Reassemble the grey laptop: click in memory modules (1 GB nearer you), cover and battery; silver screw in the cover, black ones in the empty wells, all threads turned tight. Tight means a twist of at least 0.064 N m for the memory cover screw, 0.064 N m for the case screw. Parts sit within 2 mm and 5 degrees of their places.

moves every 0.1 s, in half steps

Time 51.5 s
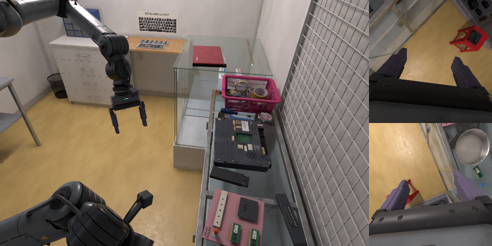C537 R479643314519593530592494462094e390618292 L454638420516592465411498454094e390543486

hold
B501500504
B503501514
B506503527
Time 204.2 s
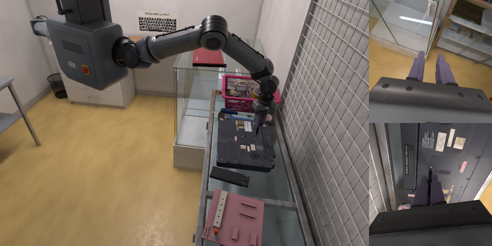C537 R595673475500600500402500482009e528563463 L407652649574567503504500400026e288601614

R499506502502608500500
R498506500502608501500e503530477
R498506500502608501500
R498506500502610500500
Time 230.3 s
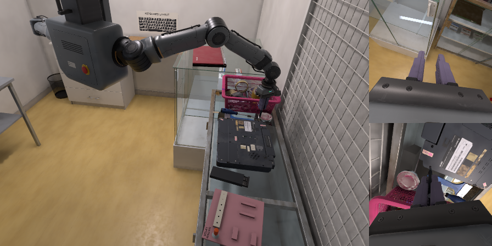C537 R609673512500600500414500449009e534571497 L407652649574567503505500400026e288601614

R500500500500394500500
R500500500500394500500
R500500498500394500500
R500498498500394500500
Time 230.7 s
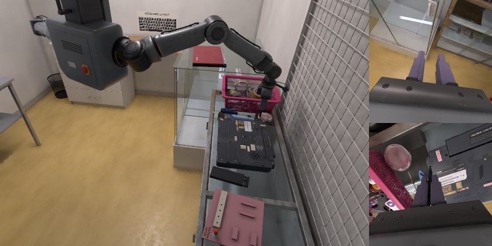C537 R609673512500600500469500405009e534569500 L407652649574567503505500400026e288601614

R500500500500394500500
R500500500500394500500
R500500500502394500500e500502508
R502500500502394500500e500502502
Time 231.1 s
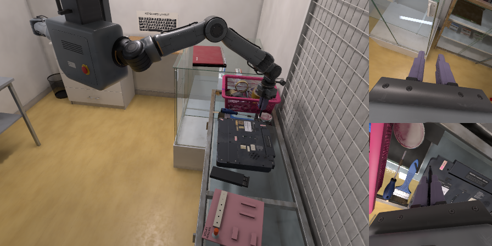C537 R609673512500600500557500418009e533569504 L407652649574567503504500400026e288600614

R501500498500394500500e501502498
R500500500500392500500e500500498
R500500500500392500500e500500500
R502500500500392500500e500502502
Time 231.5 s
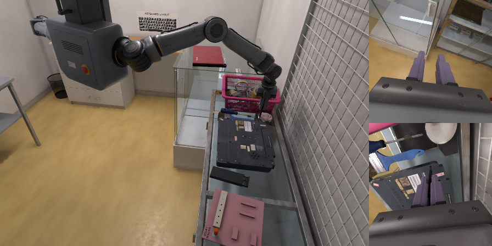C537 R609673512500600500599500487009e533570504 L407652649574567503505500400026e288601614

R502500500500392500500e500502500
R500500500500394500500e500500500
R500500500500402500500e500500500
R500504500500438500500
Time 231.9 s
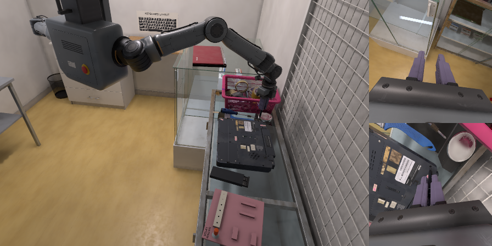C537 R609673512500600500579500562009e533570504 L407652649574567503504500400026e288600614

R498508500500486500500
R498504500500544500500
R498504500500588500500
R498504500500606500500
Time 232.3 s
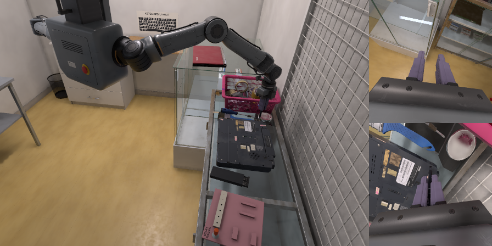C537 R609674512500600500587500549009e533570503 L407652649574567503504500400026e288600614

R498504500500610500500
R498504500502610500500
R498504499502610500500
R498504500500610500500
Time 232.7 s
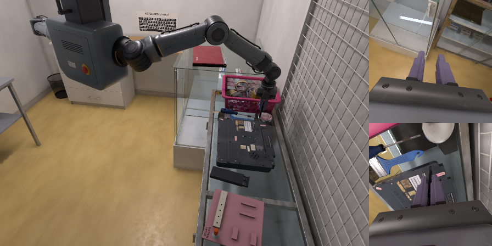C537 R609674512500600500591500459009e534570498 L407652649574567503504500400026e288600614

R498504500500610500500
R500504500500610500500
R500504500500612500500
R500504500500612500500
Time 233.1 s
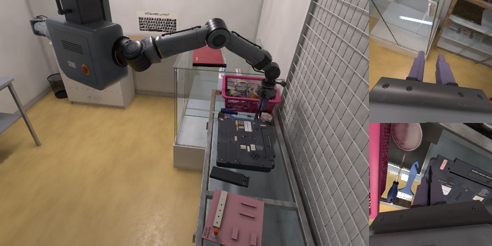C537 R609674512500600500531500405009e535572495 L407652649574567503505500400026e288600614

R498504500500610500500
R498504500500610500500
R500504500500610500500
R500504500500610500500
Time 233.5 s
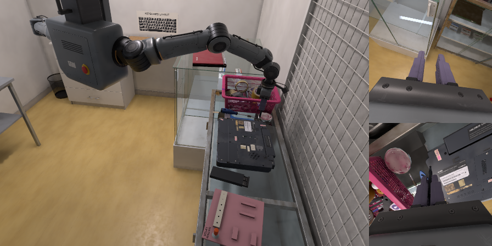C537 R609674512499600500450500413009e536576493 L407652649574567503505500400026e288600614

R500504500500610500500
R500504498500612500500
R500504498500612500500e501504496
R500504498500610500500
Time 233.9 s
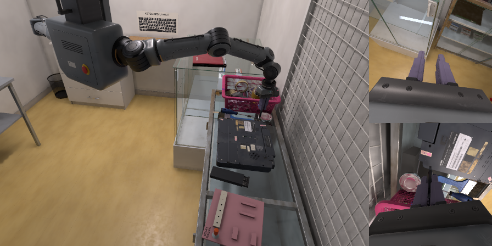C537 R609674512499600500402500479009e537579492 L407652649574567503505500400026e288600614

R500504500500610500500e500498498
R500504500500610500500
R500504500500610500500e500500498
R500504498500610500500e499496496
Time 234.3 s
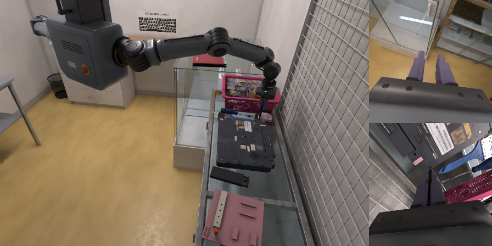C537 R609674512500600500419500559009e537579492 L407652649574567503505500400026e288601614

R500504498500610500500e500498498
R500504498500610500500
R500504498500608500500
R500504498500610500500
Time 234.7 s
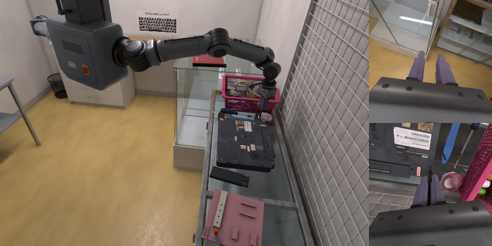C537 R609674512500600500490500599009e537581492 L407652649574567503505500400026e288601614

R500504498500602500500e501510498
R498504500500564500500
hold
hold
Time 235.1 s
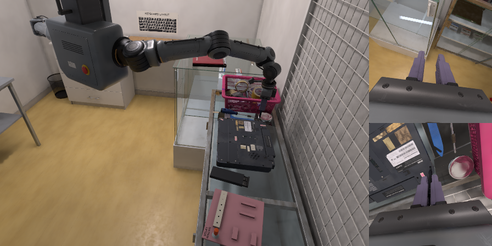C537 R609674512500600500538500593009e537582492 L407652649574567503505500400026e288601614

hold
R500498500
R500496500500494500500
R502496500500458500500
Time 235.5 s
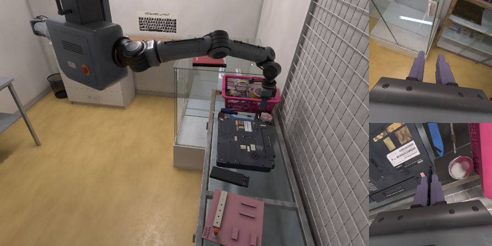C537 R609674512500600500536500593009e537582492 L407652649574567503505500400026e288601614

R502496500500418500500
R500498502500400500500
R500500502500398500500
R500500500500400500500
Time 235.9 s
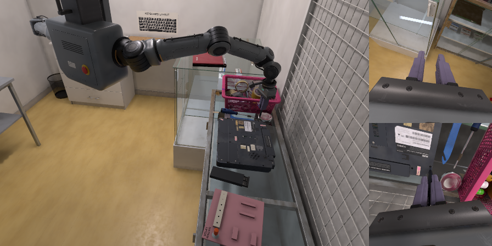C537 R609673512500600500467500594009e537578493 L407652649574567503505500400026e288601614

R500500500500400500500
R500500500500398500500
R498500500500398500500
R498500500500400500500
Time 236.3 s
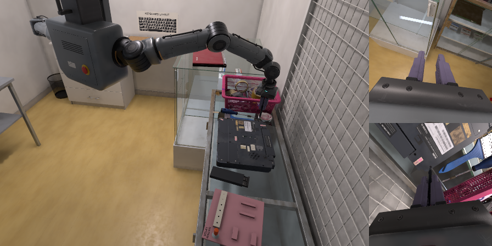C537 R609673512500600500410500544009e536574494 L407652649574567503505500400026e288601614

R500500500500400500500
R500500500500400500500
R500498500500400500500
R500498500502400500500
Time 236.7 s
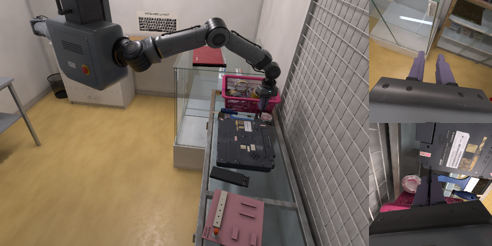C537 R609673512500600500405500468009e535571497 L407652649574567503505500400026e288601614

R500500500502398500500
R500500500500398500500
R498500500500400500500
R500500500500400500500
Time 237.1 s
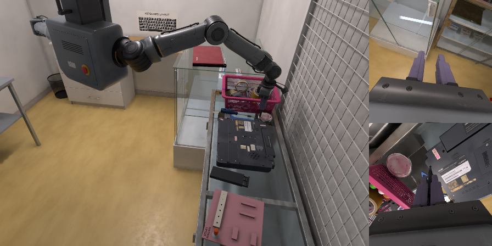C537 R609673512500600500455500411009e534569500 L407652649574567503505500400026e288601614

R501500498500398500500
R500500498500398500500
R500500500502400500500
R500500500502400500500e500502508
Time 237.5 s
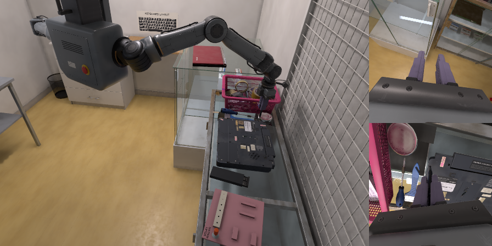C537 R609673512500600500532500405009e533570503 L407652649574567503505500400026e288601614

R502500500500400500500e500502502
R502500500500400500500
R500500498500400500500e500500500
R500500500500400500500e500498498
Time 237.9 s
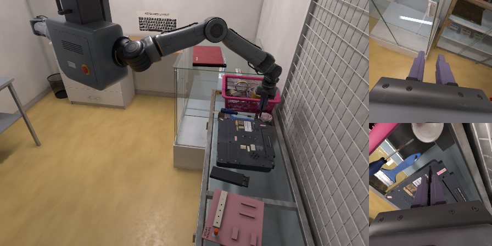C537 R609673512500600500589500455009e533570504 L407652649574567503505500400026e288601614

R500500500500398500500e500498498
R500500500500398500500e500498498
R500500500500400500500e500500498
R502500500500398500500
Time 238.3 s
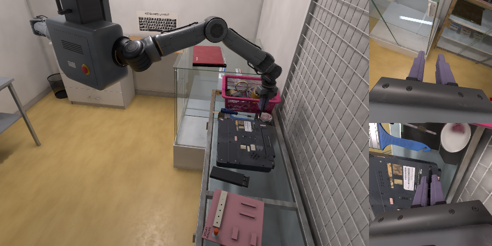C537 R609673512500600500595500531009e533570504 L407652649574567503505500400026e288601614

R502500500500406500500e500502500
R500504500500442500500
R498508500500488500500
R498506500500542500500
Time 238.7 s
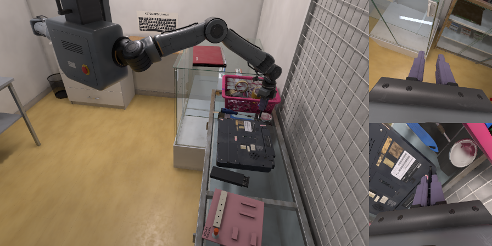C537 R609674511500600500573500568009e533570504 L407652649574567503504500400026e288601614

R498504500500588500500
R498504500500608500500
R498504500500610500500
R498504500502610500500
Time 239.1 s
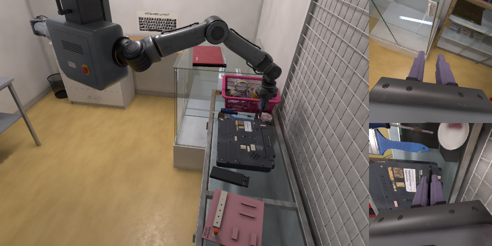C537 R609674512500600499600500501009e534570501 L407652649574567503504500400026e288601614

R498504499502610500500
R498504499500610500500
R498504500500612500500
R498504500500612500500
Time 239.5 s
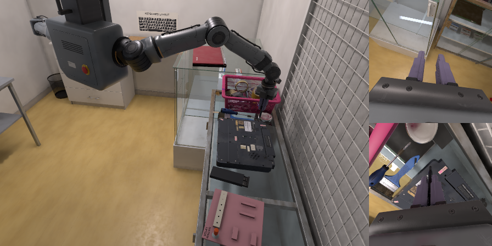C537 R609674512500600500568500427009e535571496 L407652649574567503505500400026e288601614

R498504500500612500500
R498504500500610500500
R500504500500610500500
R500504500500612500500
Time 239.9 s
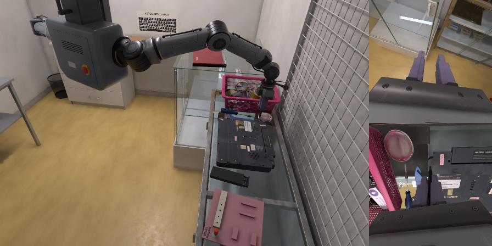C537 R609674512500600500491499400009e536575494 L407652649574567503504500400026e288601614

R500504500500612500500
R500504500500610500500
R500504500500610500500
R500504498500612498500e502510491
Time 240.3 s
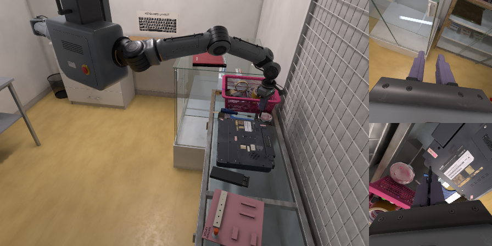C537 R609674512499600500420499440009e537579493 L407652649574567503505500400026e288601614

R500504498500612498500e501500494
R500504498500610500500
R500504500500610500500e500502500
R500502500500610500500e499496496
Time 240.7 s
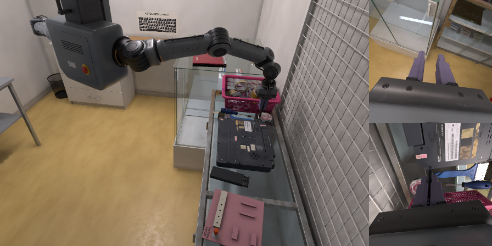C537 R609674512500600500402500519009e537579492 L407652649574567503505500400026e288601614

R500502498500612500500e500498498
R500504498500612500500e500500500
R500504498500610500500e500500500
R500504498500608500500
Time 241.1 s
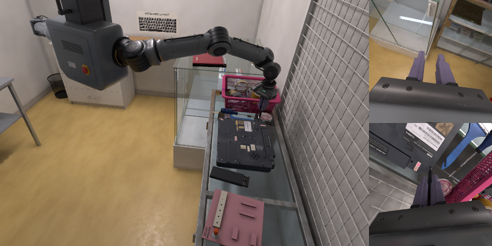C537 R609674512500600500450500586009e537579492 L407652649574567503505500400026e288601614

R500504500500608500500
R500504498500608500500
R500504498500602500500e501508498
R500504498500564500500
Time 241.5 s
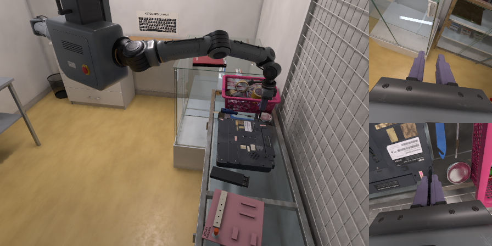C537 R609674512500600500528500596009e537582492 L407652649574567503505500400026e288601614

hold
hold
hold
R500498500
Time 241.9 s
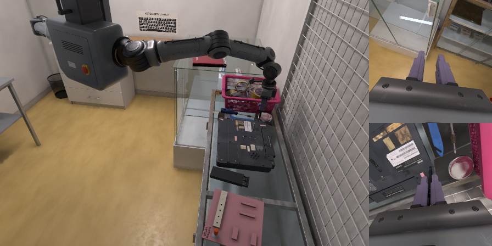C537 R609674512500600500537500593009e537582492 L407652649574567503505500400026e288601614

R500496500500492500500
R500496502500456500500
R500496502500418500500
R500498502500402500500
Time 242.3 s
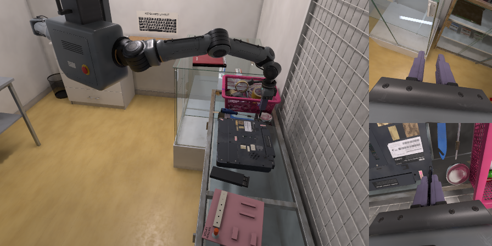C537 R609673512500600500505500600009e537580492 L407652649574567503505500400026e288601614

R500500500500400500500
R500500500500398500500
R500500500500398500500
R500500500500400500500
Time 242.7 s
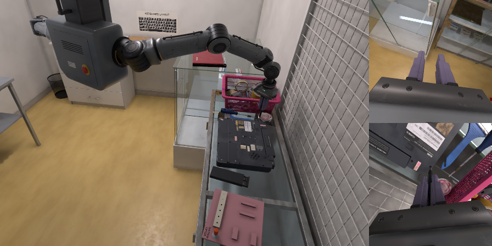C537 R609673512500600500433500574009e536576493 L407652649574567503505500400026e288601614

R500498500502400500500
R500500500502400500500
R500500500500400500500
R498500500500398500500
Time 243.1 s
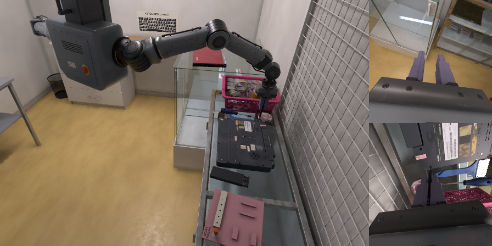C537 R609673512499600500400499506009e535573495 L407652649574567503504500400026e288601614

R500500500500398498500
R500500500500400498500
R500498500500400500500
R500500500500398500500
